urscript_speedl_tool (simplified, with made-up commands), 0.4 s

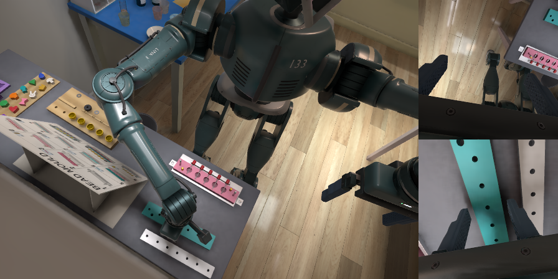R 4 738 127, 1 100 0, -43 0 -90, 53. L 337 414 109, 0 100 0, -94 1 35, 110. Base. Camera 773, 11 86 49, 99 -13 0

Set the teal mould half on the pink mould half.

right: speedl(in_tool([-0.002, 0.000, 0.030, 0.00, 0.00, 0.00]), a=5)
right: rq_move(132)
left: speedl(in_tool([0.000, 0.000, 0.000, 0.00, 0.00, 0.00]), a=5)
left: rq_move(0)
set_base([0.000, 0.000, 0.000])
